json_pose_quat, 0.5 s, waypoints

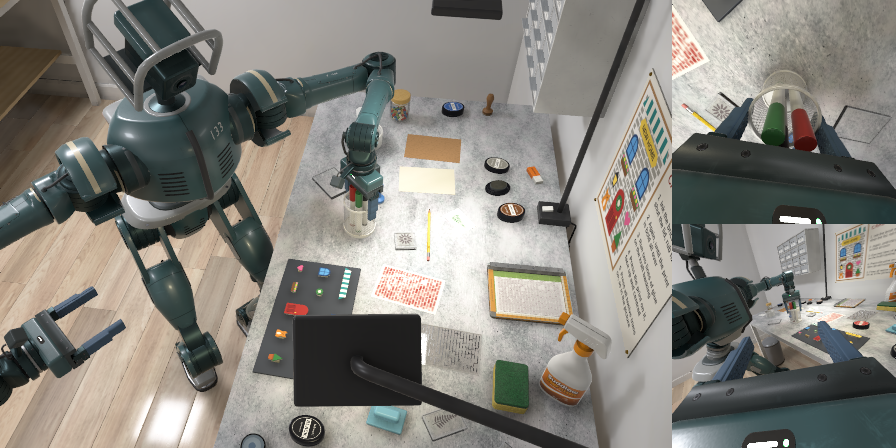R 365 -313 239, -13 99 0, 99 13 0, 90. L 314 315 79, 1 0 -100, -100 3 -1, 79. Base. Camera 1089 -317 1086, -55 40 -73, 60 80 -2
{"right": {"position": [0.365, -0.313, 0.239], "rotation": [0.533, -0.465, -0.532, -0.466], "gripper": 0.090}, "left": {"position": [0.314, 0.315, 0.079], "rotation": [0.002, -0.695, 0.719, -0.003], "gripper": 0.079}, "base": [0.000, 0.000, 0.000]}

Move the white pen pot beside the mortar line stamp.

{"left": {"position": [0.356, 0.300, 0.116], "gripper": 0.074}}
